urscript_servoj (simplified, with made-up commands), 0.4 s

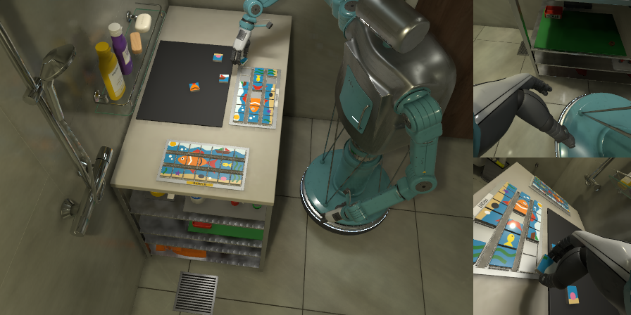R joints 88 91 -98 101 112 -40 -42, 436 -446 865, 0 0 -100, 79 61 0, 36, tips 15 21 124, 21 71 125, 4 72 125. L joints -8 18 -16 68 52 -36 1, 213 190 472, -42 -51 -75, -87 -3 50, 96, tips 15 12 123, 21 -106 124, 4 -106 125. Torso joints 262. Base. Camera 882 861 2219, -17 -52 -84, -95 31 0
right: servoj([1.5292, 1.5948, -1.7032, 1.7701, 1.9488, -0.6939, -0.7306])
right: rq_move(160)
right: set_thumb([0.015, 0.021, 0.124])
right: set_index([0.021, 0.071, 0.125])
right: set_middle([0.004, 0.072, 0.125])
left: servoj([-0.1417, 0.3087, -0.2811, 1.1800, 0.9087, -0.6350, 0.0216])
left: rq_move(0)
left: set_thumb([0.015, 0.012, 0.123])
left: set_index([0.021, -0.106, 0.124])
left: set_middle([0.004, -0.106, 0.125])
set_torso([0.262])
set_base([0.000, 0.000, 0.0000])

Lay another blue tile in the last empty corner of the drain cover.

right: servoj([1.5139, 1.5327, -1.6864, 1.6992, 2.1276, -0.8479, -1.1088])
right: rq_move(199)
right: set_thumb([0.016, 0.031, 0.122])
right: set_index([0.020, 0.063, 0.124])
right: set_middle([0.004, 0.068, 0.124])
set_base([0.000, 0.000, 0.0001])
